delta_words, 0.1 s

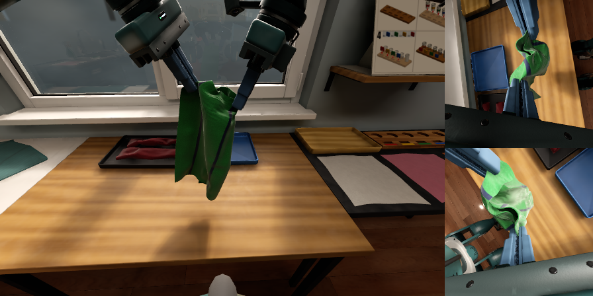R 34 113 313, -37 93 1, 34 13 93, 2. L -61 84 334, 42 88 24, -30 38 -87, 2. Base. Head 0 35. Camera 457, 0 58 81, 100 0 0

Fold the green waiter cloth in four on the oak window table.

R right 9 up 4 tipaway 6 ccw 4 tipright 3 close 2 L right 3 down 1 near 5 tipnear 2 ccw 5 tipright 2 close 1
